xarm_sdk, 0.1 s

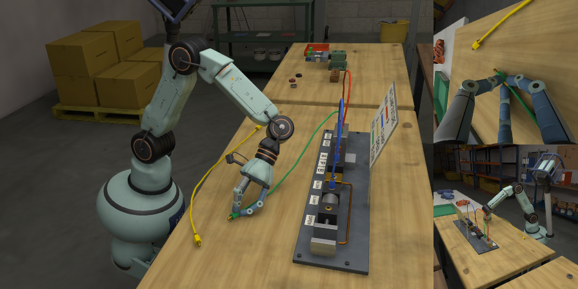R 363 -272 15, -33 -65 -68, 30 61 -73, 9, tips 0 -15 147, 10 4 146, -10 3 146. Base. Camera 639 -1170 706, -30 84 -46, 95 30 -8
arm.set_servo_cartesian([362.6, -271.7, 14.9, -132.8, -0.5, 153.5])
arm.set_gripper_position(51)
arm.move_thumb(0.0, -15.2, 146.5)
arm.move_index(10.3, 3.7, 146.0)
arm.move_middle(-10.1, 3.5, 145.9)
base.move(0.0, 0.0, 0.0)

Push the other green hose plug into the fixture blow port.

arm.set_servo_cartesian([367.1, -268.4, 38.6, -134.7, 0.2, 152.5])
arm.set_gripper_position(0)
arm.move_thumb(0.0, -14.1, 146.0)
arm.move_index(1.3, 3.1, 142.0)
arm.move_middle(-0.4, 2.9, 141.4)
base.move(0.1, 0.0, 0.0)
